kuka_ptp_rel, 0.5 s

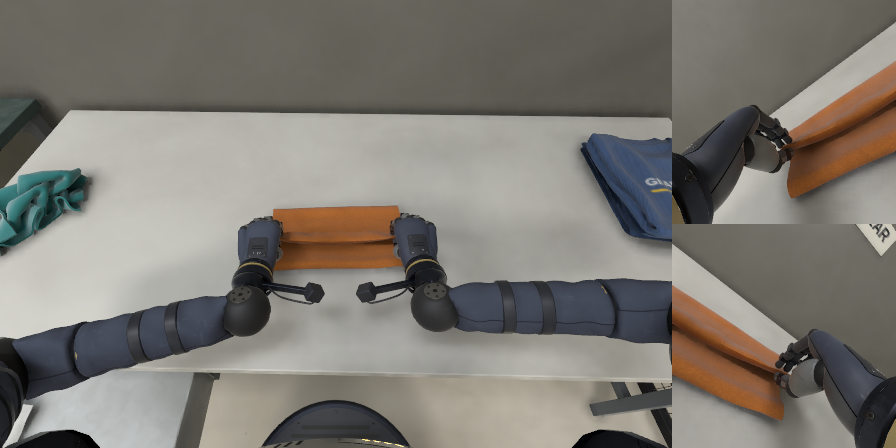R joints 49 45 -98 120 -28 -78 101, 497 -129 847, 55 1 -83, 83 2 55, 6, tips 15 37 124, 21 58 126, 4 59 125, -13 61 123, -29 61 110. L joints 29 41 -75 121 -33 -76 87, 491 125 848, 55 2 -83, -83 -3 -55, 5, tips 15 -39 123, 21 -58 126, 4 -58 125, -13 -61 123, -29 -62 110. Torso joints 706. Base. Head 0 54. Camera 124 0 1408, 59 0 -81, 0 -100 0

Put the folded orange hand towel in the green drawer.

R: PTP_REL {A1 0.45, A2 1.76, A3 -0.98, A4 6.56, A5 4.47, A6 -3.36, A7 -2.38}
R: GRIP(32.0)
R: SET_thumb({thumb_x -0.2, thumb_y -4.5, thumb_z -0.1})
R: SET_index({index_x -0.4, index_y 2.9, index_z -0.9})
R: SET_middle({middle_x 0.0, middle_y 6.5, middle_z -0.6})
R: SET_ring({ring_x 0.7, ring_y 2.8, ring_z -0.8})
R: SET_little({little_x 0.9, little_y 4.2, little_z -0.5})
L: PTP_REL {A1 -1.54, A2 1.31, A3 0.25, A4 6.28, A5 3.97, A6 -3.94, A7 -3.52}
L: GRIP(32.1)
L: SET_thumb({thumb_x -0.1, thumb_y 4.9, thumb_z 0.1})
L: SET_index({index_x 0.0, index_y -4.3, index_z -0.7})
L: SET_middle({middle_x 0.1, middle_y -5.5, middle_z -0.7})
L: SET_little({little_x 0.2, little_y -2.0, little_z -0.4})
